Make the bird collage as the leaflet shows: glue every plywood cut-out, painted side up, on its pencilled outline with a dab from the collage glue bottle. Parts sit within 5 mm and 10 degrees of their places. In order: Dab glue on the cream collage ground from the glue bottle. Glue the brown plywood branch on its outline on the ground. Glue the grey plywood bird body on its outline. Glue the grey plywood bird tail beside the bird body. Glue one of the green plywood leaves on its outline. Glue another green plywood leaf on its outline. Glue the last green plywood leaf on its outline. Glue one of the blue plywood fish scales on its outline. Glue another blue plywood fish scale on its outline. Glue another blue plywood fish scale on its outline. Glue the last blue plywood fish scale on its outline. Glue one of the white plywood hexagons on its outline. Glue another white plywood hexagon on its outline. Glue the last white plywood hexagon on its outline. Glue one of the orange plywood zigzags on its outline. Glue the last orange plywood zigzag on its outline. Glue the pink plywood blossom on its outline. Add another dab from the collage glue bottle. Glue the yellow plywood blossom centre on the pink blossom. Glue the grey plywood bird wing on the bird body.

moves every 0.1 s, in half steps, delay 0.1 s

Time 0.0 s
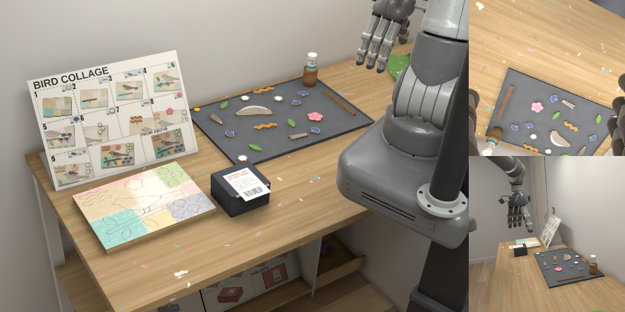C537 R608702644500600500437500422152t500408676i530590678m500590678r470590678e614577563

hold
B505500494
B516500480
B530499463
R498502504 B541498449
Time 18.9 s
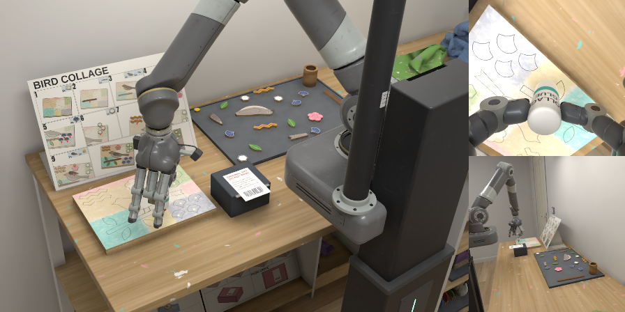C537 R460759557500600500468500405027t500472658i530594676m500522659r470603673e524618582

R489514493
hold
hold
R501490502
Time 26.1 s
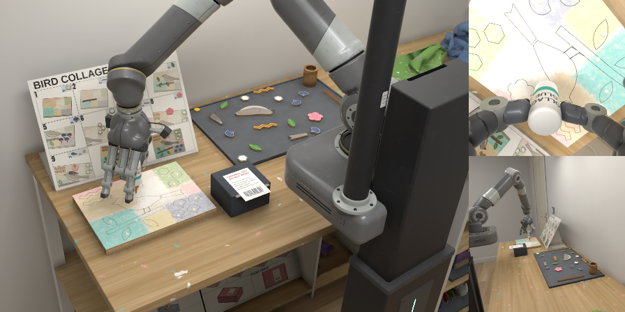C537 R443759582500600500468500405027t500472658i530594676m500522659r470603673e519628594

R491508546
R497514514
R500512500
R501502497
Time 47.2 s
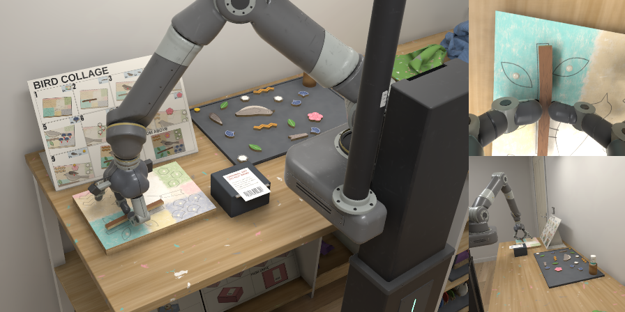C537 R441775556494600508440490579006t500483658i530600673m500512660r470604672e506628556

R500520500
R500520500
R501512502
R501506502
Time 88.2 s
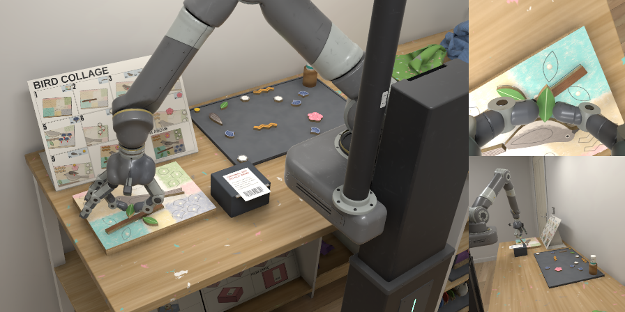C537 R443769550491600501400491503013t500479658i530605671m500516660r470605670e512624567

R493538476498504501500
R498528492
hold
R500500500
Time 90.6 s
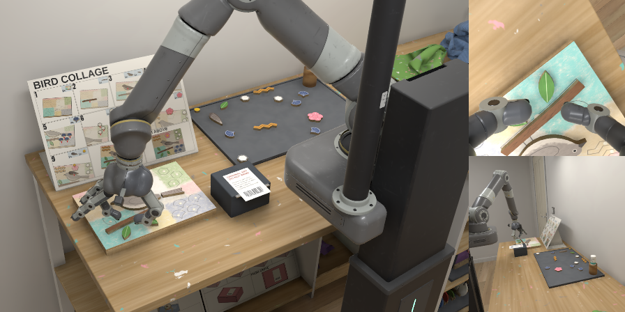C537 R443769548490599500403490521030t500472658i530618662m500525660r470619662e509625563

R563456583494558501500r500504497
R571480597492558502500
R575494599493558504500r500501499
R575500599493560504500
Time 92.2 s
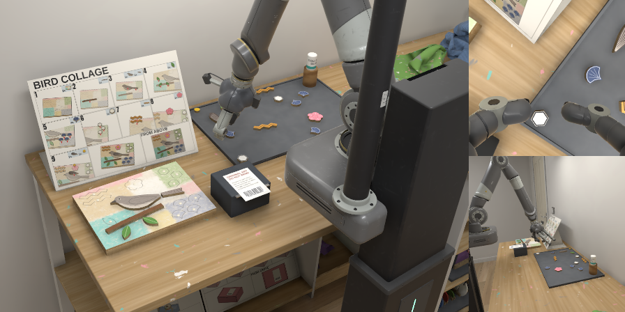C537 R503760636482596520548491587031t500472658i530624657m500526660r470625657e546606586

R534500613506558506500
R522500616508558505500
R505500619508558502500
R485500617508558502500
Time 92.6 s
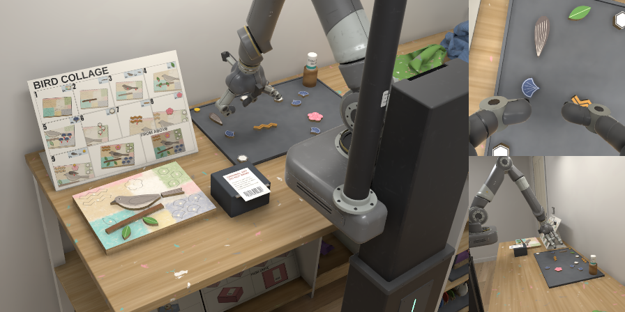C537 R511760662489595530582491556031t500472658i530624657m500526660r470625657e541611591

R468502616510558501500e400570498
R461508611510556501500e395586497
R459518601510554501500e396600499
R464536574509546499500e409602502
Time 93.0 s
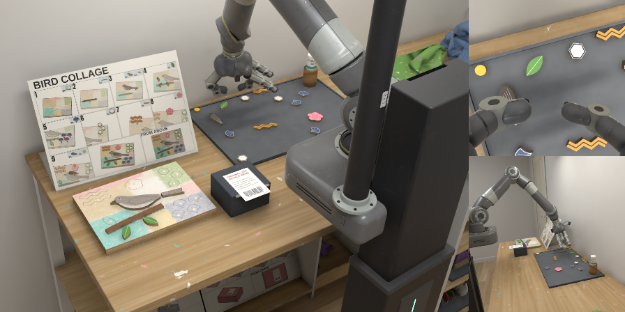C537 R505762688503593537599491514031t500472658i530624657m500526660r470625657e521626593

R472550550508538498500e427598503
R485550528508528498500e448580499
R492542510506520499500e464556492
R498522501e480530494
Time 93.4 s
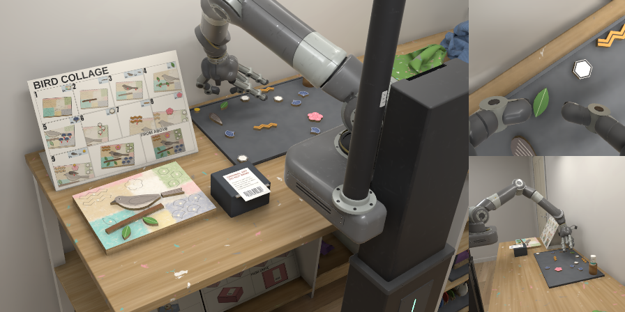C537 R500772698515591538598490486031t500472658i530624657m500526660r470625657e505646594

R497506499503502501500
hold
hold
R500516500500502500500
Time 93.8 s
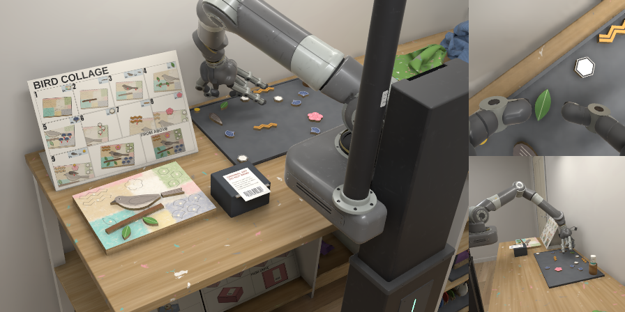C537 R500773698516591539598490483031t500472658i530624657m500526660r470625657e502651593

R500530500
R501534502500502500500
R501528502
R502524499
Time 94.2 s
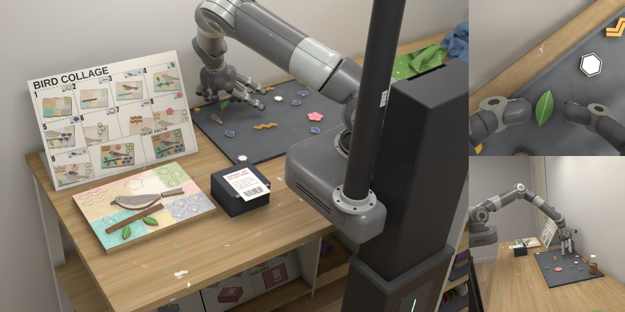C537 R500779698517591539598490481031t500472658i530624657m500526660r470625657e501654595

R499518498
hold
R500502500
hold
hold
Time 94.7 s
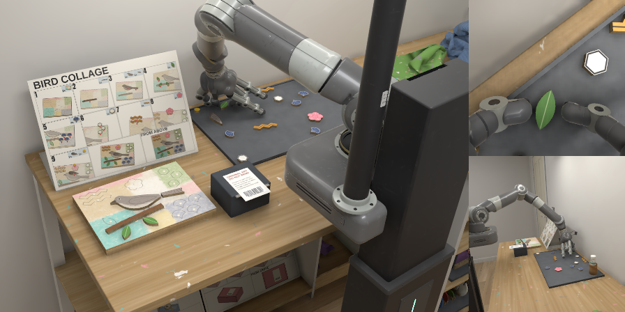C537 R500782698516591539598491481030t500472658i530624657m500526660r470625657e500657596

Rt500505500m500496501
hold
Rm500495500
Rt500504500m500495500
Rt500503500m500495500
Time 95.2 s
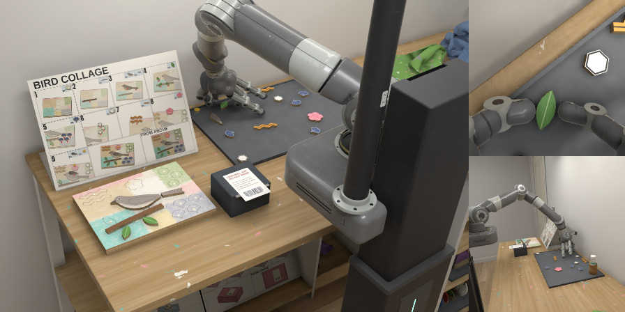C537 R500782698516591539598491481022t500476658i530624657m500522660r470625657e501657596

Rt500503500m500495500
Rt500504500m500495500
Rt500504500m500495500
Rt500499499m500499499
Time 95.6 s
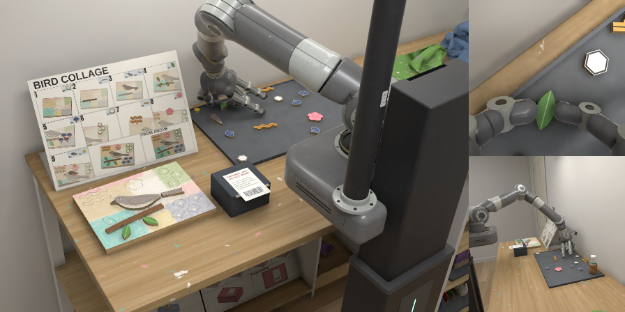C537 R500782698516591539598491481015t500479658i530624657m500517661r470625657e500657596

Rt500501498i500497502m500496497r500497503
R500496500i500493506r500493506
R500482500t500503499i500493506m500496498
R500468500500494500500t500502499i500492506m500497499r500492506
R499456498500482500500i500492506r500493505
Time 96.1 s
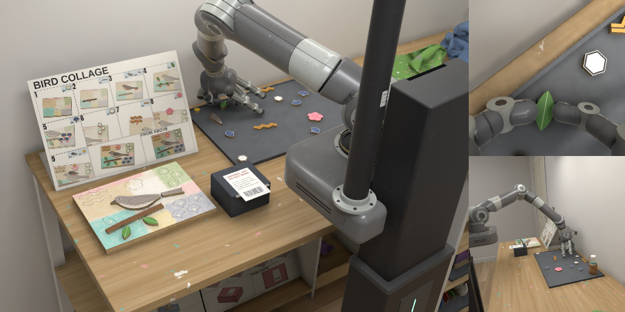C537 R500781698516591539598490481014t500478658i530619662m500515659r470619662e501656595

R501446494500472500500r500494505
R501436490498464501500i500496503r500495504
R500426481497456499500r500497502
R497418469500450500500r500502498
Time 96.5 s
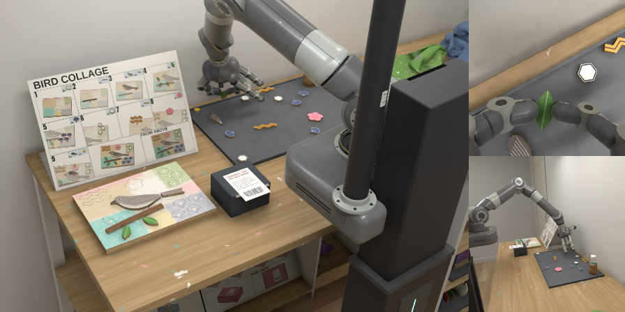C537 R500769696508591541600490502014t500479658i530612667m500516660r470613667e508641595

R496420451500444500500t500502499i500498501r500501499
R491426433498440501500i500497501m500496499r500498501
R487436419498438501500i500497502r500495503
R487448407497434499500i500497502r500495503
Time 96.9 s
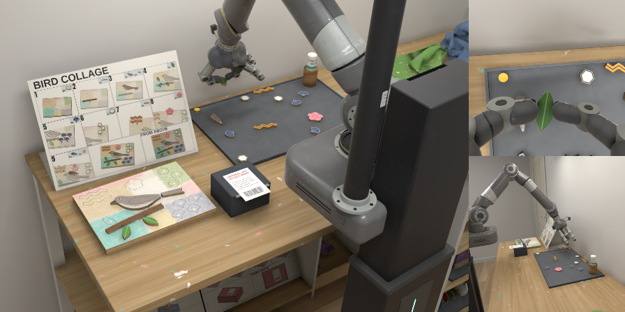C537 R498752686490591541590490543013t500479658i530609669m500516660r470612667e529618592

R486462401497436499500t500503499r500496503
R483476404498440501500e586462491
R483486407497444502500e569474493
R483494407496444500500e559482501
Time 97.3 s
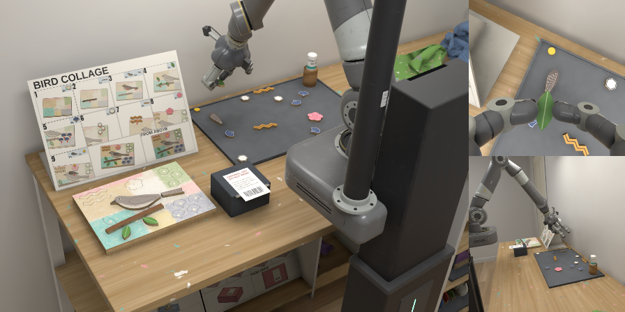C537 R495742664472590533558489580013t500479658i530606670m500515660r470607670e551605588

R484498409496444500500i500499500m500496498r500500499
R482502403496442500500
R480502395496436500500
R477502390496432500500r500499500
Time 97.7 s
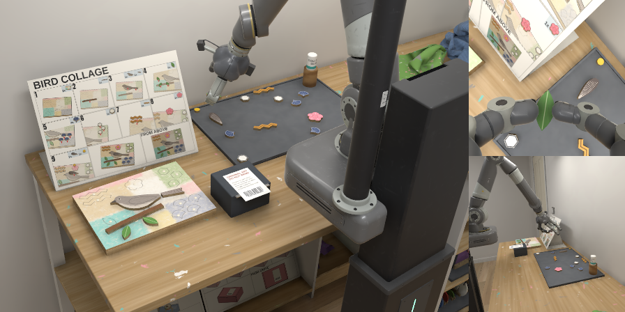C537 R491741643462591517518489598013t500479658i530605671m500515660r470606671e562602588

R474502389496434500500
R471502391496434500500
R467502389496432500500
R463502391496432500500
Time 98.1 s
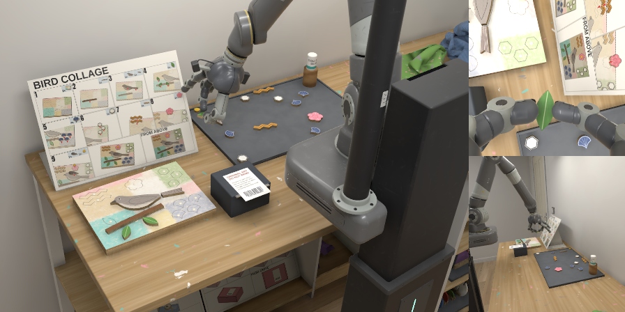C537 R485741618459591496467489594013t500479658i530605671m500515660r470605671e567601589

R460502393496434500500
R451500394496434500500
R445500395497432499500
R439502401497434499500
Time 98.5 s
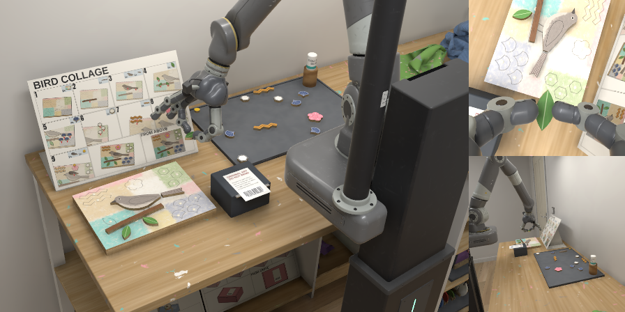C537 R477741593467591475424490564013t500479658i530605671m500515660r470605671e562604593

R432502405497434499500
R421500415497434499500
R410500426498434501500
R402506440500434500500
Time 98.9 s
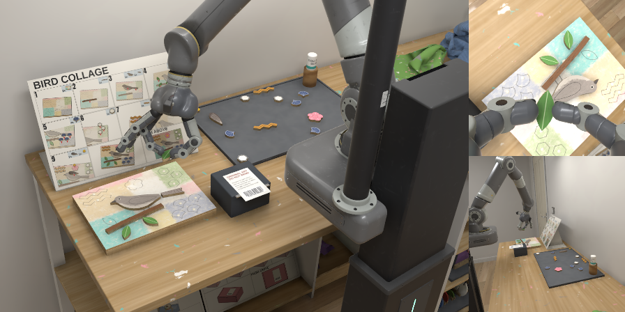C537 R462742572485591461402491517013t500479658i530605671m500515660r470605671e546612599

R400514451500436500500
R407534459500438500500
R420560465500438500500
R436578472499440503500
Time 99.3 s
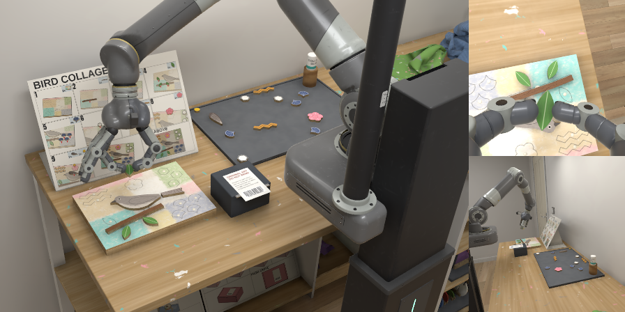C537 R441745560506591459406491467013t500479658i530605671m500515660r470605671e520631600

R455588481499444503500
R474586488501448502500
R486574492501456502500
R493560497501466502500
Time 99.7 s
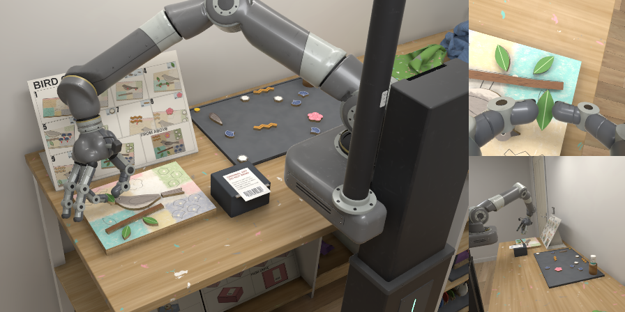C537 R430764556524590465430491429013t500479658i530605671m500515660r470605671e500655594

R497544499501474502500
R500528500501482502500
R500514500
Rt500502500r500501500
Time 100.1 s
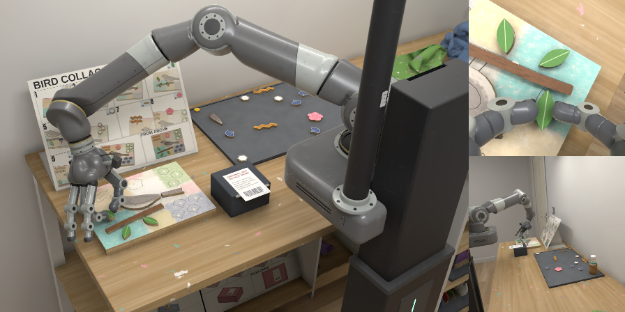C537 R430775555531590471448491415013t500479658i530605671m500515660r470605671e494665589

Ri500502499r500503499
Ri500503498r500504498
R502502499501496502500t500502499i500504498
R502512499501486502500m500497498r500502499
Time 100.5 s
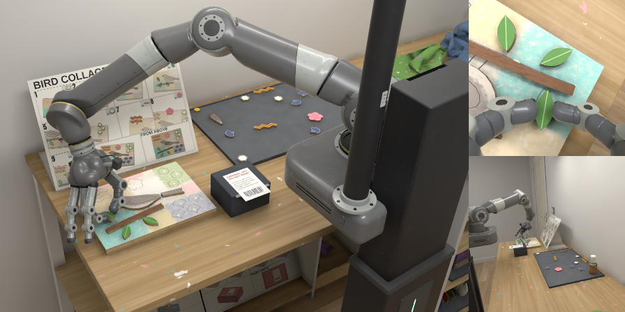C537 R429775555531591471448491415013t500479659i530607670m500515660r470607670e494666589

R502518499500482500500
R500518500
R500510500
hold
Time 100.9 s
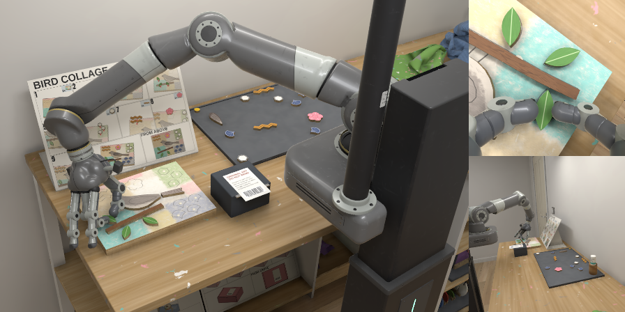C537 R430779555533591474456491411013t500479658i530610668m500515660r470610669e493668587

R501502502500500500500
hold
hold
Rt500501500m500498499
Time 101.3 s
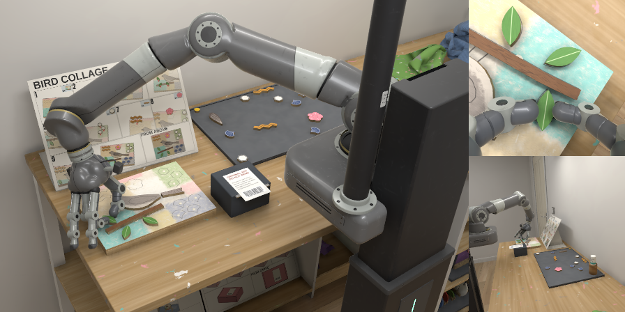C537 R430779555533591474456491411013t500479658i530610668m500516660r470610669e493668587

R501504502t500500501m500499500
Rt500498500m500501500
Rt500497500m500503500
Rt500495500m500504500
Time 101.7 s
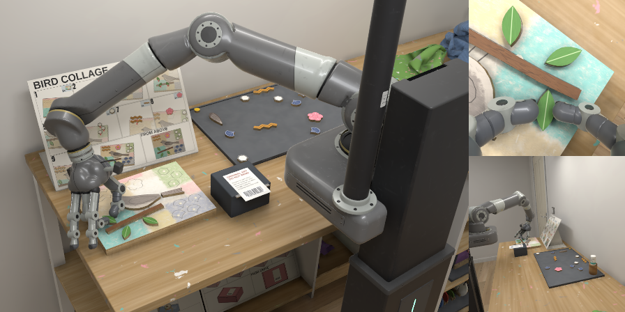C537 R430779555533591474456491411014t500479658i530610668m500516660r470610669e493669587

R500502500t500496500
hold
R500498500t500495501i500501499m500504500r500501499
R501480502t500490501i500508495m500508500r500508495
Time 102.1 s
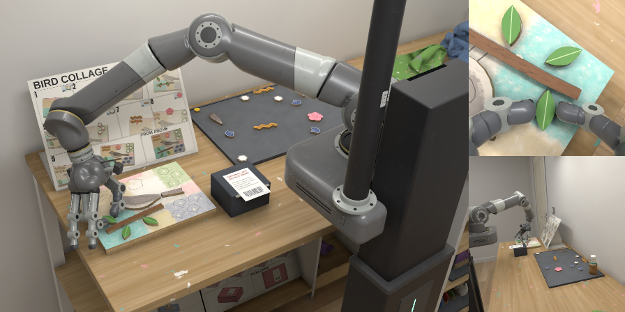C537 R430779555533591475456491411021t500476657i530610668m500520660r470610669e492669587

R506458506499498503500i500511492m500507500r500511492
R519444523501496506500t500497500i500511492r500511491
R537444545501496506500i500506494
R556462571502494508500t500502500i500505496e555436558
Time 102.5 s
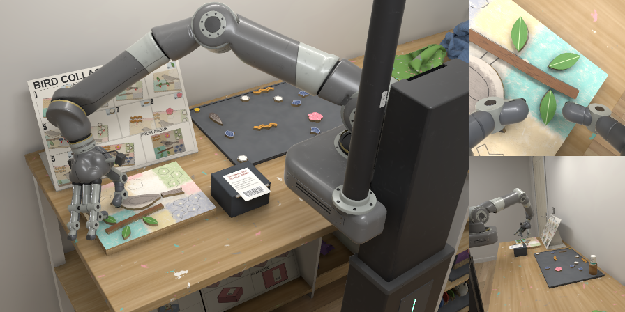C537 R432772557531592476458490410036t500468658i530618662m500527660r470618663e496661589

R568486592504492510500i500505496
R574496598504494510500r500505496
R576498597502494508500
R574498598502492508500
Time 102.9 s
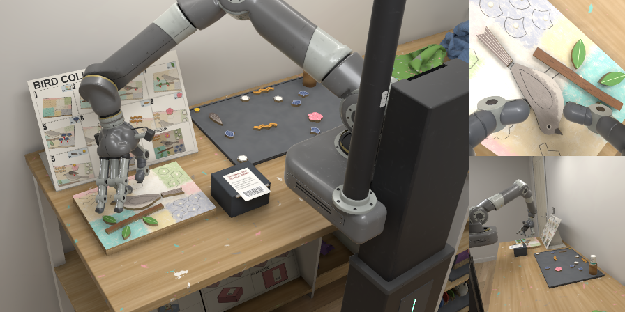C537 R446767576525595479463490408034t500470658i530623659m500527660r470618663e510647603

R574500598504494510500r500505496
R574500598504494510500
R574498598502492511500
R574498598502492511500r500503497
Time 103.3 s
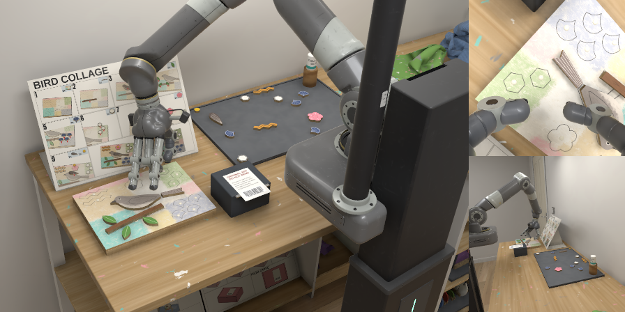C537 R462767598518597482469489406034t500470658i530624657m500527660r470623659e526638613

R574500598502494508500
R574500598502494508500e575486534
R574500598502494511500
R574500598502494511500
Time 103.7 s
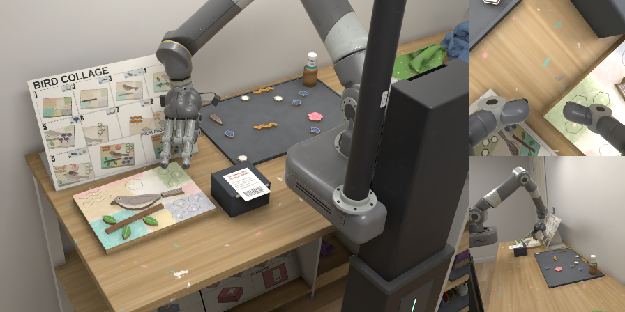C537 R479767620512598484475488404034t500470658i530625657m500527660r470622659e544633621

R575498595504494510500
R571500592504494510500
R566502588501494509500
R558512575500494507500
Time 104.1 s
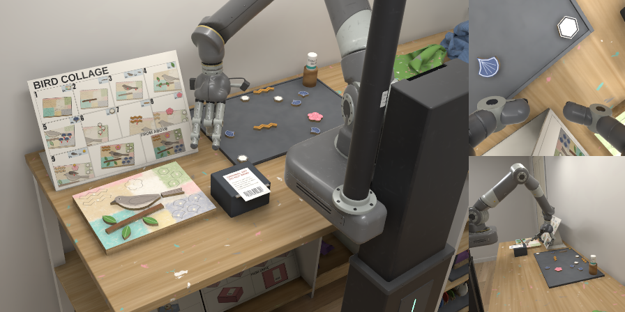C537 R495766642504599487481488403034t500470658i530625657m500527660r470622659e561631626

R546524559501496506500
R526532535503496505500
R512534516502498503500
R504520507501500502500
